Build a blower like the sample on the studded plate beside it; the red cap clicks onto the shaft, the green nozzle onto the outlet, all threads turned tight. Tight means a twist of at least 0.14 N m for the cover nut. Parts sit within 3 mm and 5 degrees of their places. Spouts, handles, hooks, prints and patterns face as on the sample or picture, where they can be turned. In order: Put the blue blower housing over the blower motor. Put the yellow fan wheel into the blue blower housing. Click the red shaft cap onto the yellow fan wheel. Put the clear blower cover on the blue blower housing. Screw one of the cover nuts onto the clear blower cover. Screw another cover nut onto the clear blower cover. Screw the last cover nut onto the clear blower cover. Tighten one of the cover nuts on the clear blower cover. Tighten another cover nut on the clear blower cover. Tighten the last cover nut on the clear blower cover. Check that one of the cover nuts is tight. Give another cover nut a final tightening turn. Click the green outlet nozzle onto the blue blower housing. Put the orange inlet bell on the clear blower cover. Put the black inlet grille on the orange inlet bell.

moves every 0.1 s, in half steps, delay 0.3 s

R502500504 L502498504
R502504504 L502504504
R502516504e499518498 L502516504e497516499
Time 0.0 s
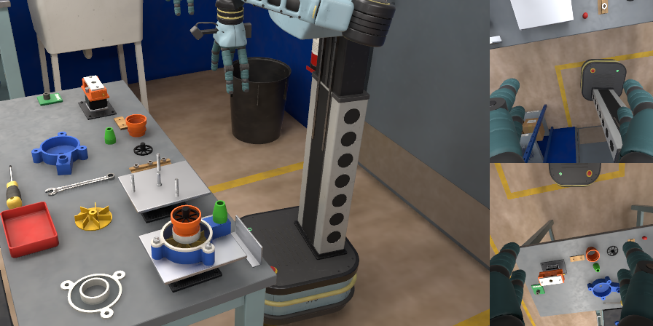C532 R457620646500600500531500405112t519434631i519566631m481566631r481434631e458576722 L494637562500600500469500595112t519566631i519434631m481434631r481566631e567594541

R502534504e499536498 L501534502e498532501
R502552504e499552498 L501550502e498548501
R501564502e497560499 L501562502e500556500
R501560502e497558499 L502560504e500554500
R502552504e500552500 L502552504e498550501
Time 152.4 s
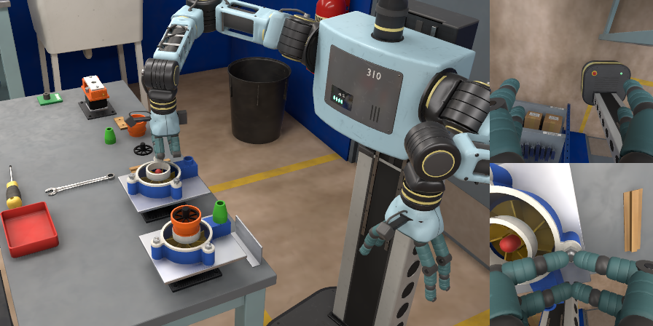C532 R457684543500600500477500597003t519490609i519510608m481506607r481494607e476615617 L570658426500600500436500577112t519566631i519434631m481434631r481566631e645614433

hold
R502502504499490498500t500503498i500496497m500497498r500503498
R501502506499476498500t500499500i500499500m500499500r500499500
R498502510500452500500t500498500i500502500m500502500r500498500
R497500512500426500500t500495500i500505500m500504500r500496500
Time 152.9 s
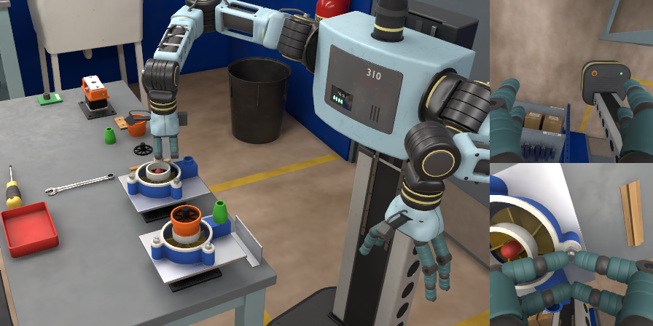C532 R457684543499600500484500599003t519490609i519510608m481506607r481494607e476615616 L570658426500600500436500577112t519566631i519434631m481434631r481566631e645614433

R494500516500398500500m500504499
R490500516500378500500i500503500e504498505
R485500516500366500500m500504500r500496500
R482498513500362500500m500504501r500496501
R480498509500362500500
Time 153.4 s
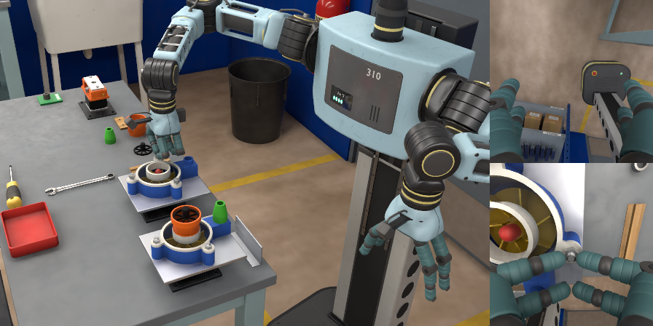C532 R456684545500600499448500585011t519486609i519513608m481509608r481491608e477616618 L569658426500600500436500577112t519566631i519434631m481434631r481566631e645614433

R480498505500362500500m500502501r500498501
R480500500500360500500i500500501m500501501e494496492
R480500496500360500500e492494488
R482500491500360500500e491488480
R485500487498362501500
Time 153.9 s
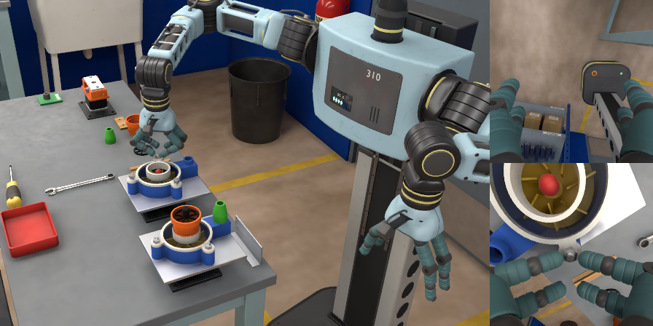C532 R452684547501600500400501503013t519485609i519514608m481513608r481487608e477616618 L570658426500600500436500577112t519566631i519434631m481434631r481566631e645614433

R488498484498362501500
R490498483498362501500
R495498480500360500500
R500500480500362500500e490494478
R503500483500374500500e492494482
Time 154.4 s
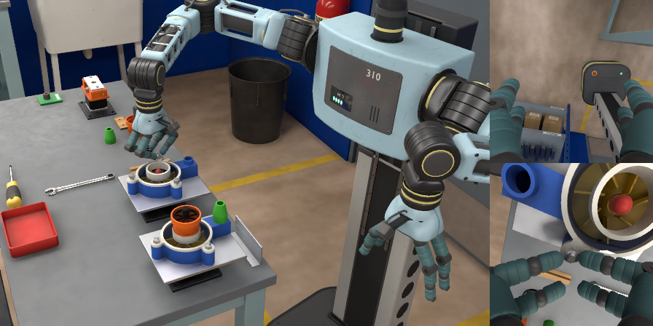C532 R449684545501600500445500417013t519485609i519514609m481514609r481486609e476615615 L569658426500600500436500577112t519566631i519434631m481434631r481566631e645614433

R506498484498392501500e494496487
R505498491498428501500e497498493
hold
hold
R503500501
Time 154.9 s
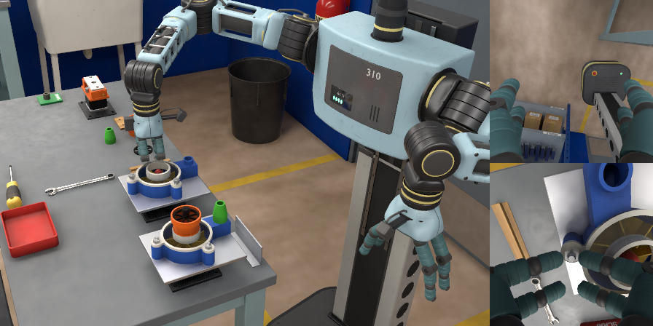C532 R448684541500600500536500407013t519485609i519514609m481514609r481486609e474614611 L569658426500600500436500577112t519566631i519434631m481434631r481566631e645614433

hold
hold
Rt500505500i500495499m500495500r500505500
R501500502500502500500i500495499
R501500502500504500500t500505500i500495500m500495500
R502500504500512500500t500499500i500501500m500495500r500505500
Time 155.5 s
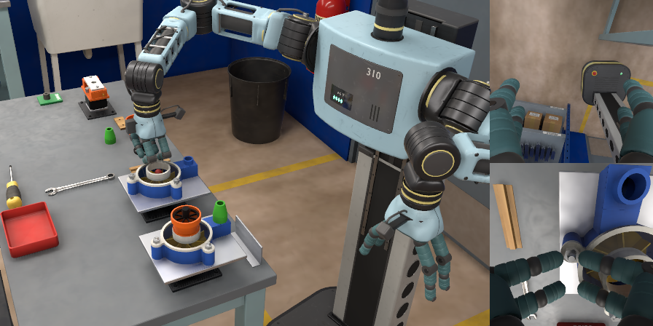C532 R448684540500600500550500413013t519485609i519514609m481514609r481486609e474614611 L569658426500600500436500577112t519566631i519434631m481434631r481566631e645614433

R499500507501536502500m500495500r500505500
R497502512501564502500m500496500
R497500517500592500500t500502499i500497498m500499498r500501498
R500500520500612500500t500504499i500495498m500498497r500502497
R503498521500622500500e508500516
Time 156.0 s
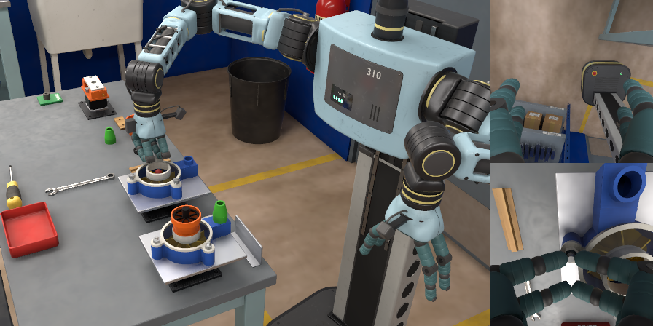C532 R448684540500600500543500410007t519488609i519511609m481507609r481493609e474614611 L570658426500600500436500577112t519566631i519434631m481434631r481566631e645614433

R506500522500626500500t500502499e508500516
R509502520500628500500t500503499i500495498m500497498r500503498e508500518
R513502518500630500500t500503498i500494497e509500515
R517502517500630500500m500496497r500504497
R518502514500630500500t500504498i500493496m500495497
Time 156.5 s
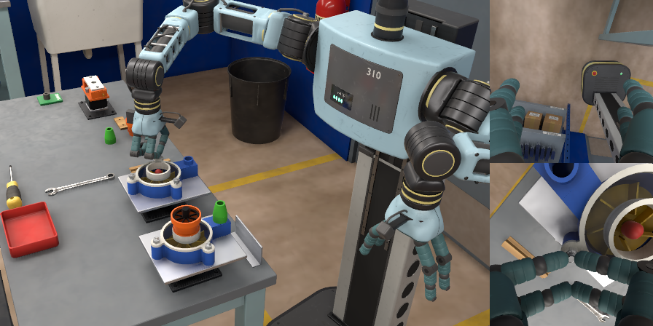C532 R448684544500600500467500405005t519490608i519511608m481506608r481493608e475615614 L570658426500600500436500577112t519566631i519434631m481434631r481566631e645614433

R520502510500630500500i500492495m500495496r500505496
R520502506500628500500
R519502502502616499500t500505497m500494496r500506496
R516502501502600499500
R512502501502566499500e498492496
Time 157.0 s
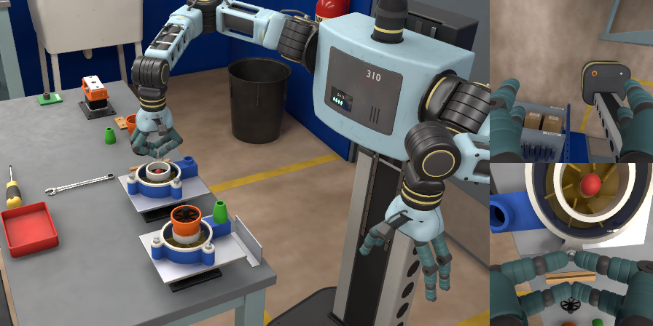C532 R451684547500600500404500471005t519490609i519511608m481506608r481494607e477616618 L570658426500600500436500577112t519566631i519434631m481434631r481566631e645615433

R507502501500534500500e499494498
hold
hold
hold
hold
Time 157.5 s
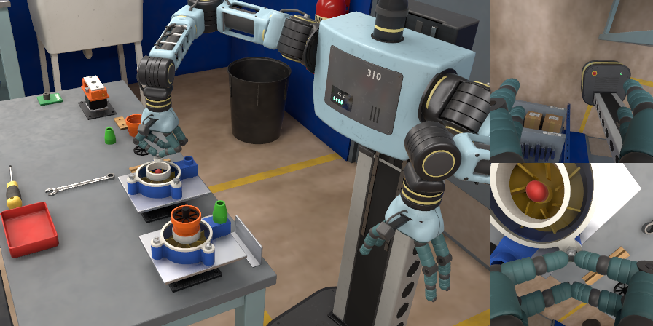C532 R454684547500600500406500534005t519490609i519511609m481505607r481494607e478616619 L570658426500600500436500577112t519566631i519434631m481434631r481566631e645614433

R499502503500490500500t500503498i500496497m500497498r500503498
R497502504500478500500t500499500i500499500m500500499r500500499
R494502505500456500500t500498500i500502500m500502500r500498500
R491502504500432500500t500495500i500505500m500504500r500496500
R486500502500408500500
R484498499500390500500t500498500i500503500m500505500r500495500
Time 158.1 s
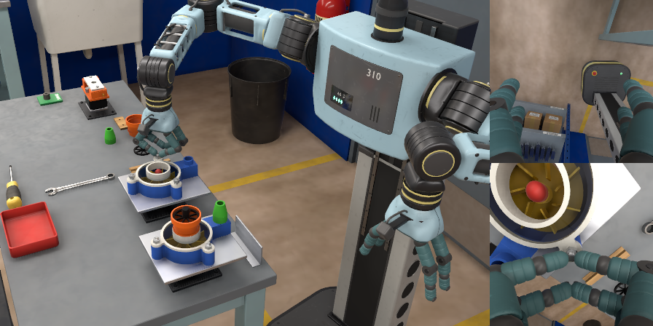C532 R454684547500600500405500531005t519490609i519511608m481506608r481494608e478616619 L570658426500600500436500577112t519566631i519434631m481434631r481566631e645614433

R482498495500380500500i500500501m500505501r500496501
R483498492500376500500e491490480
R486500489500374500500r500498501
R488498488500374500500
R491498485498374501500
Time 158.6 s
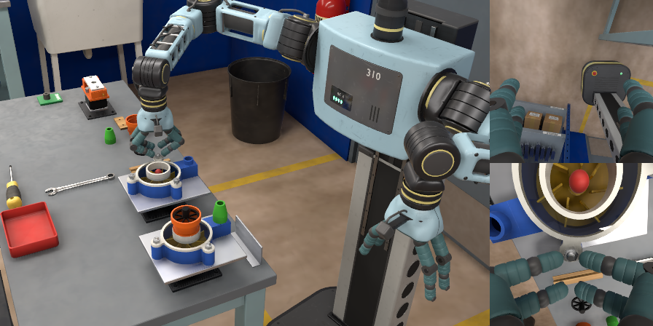C532 R451684547500600500406500467013t519485609i519515609m481512608r481488608e477616618 L569658426500600500436500577112t519566631i519434631m481434631r481566631e645614433

R492498484498374501500
R498500481498374501500e491494480
R500500482500376500500e491492480
R503500483501386502500e492494484
R505498487500402500500e494498487
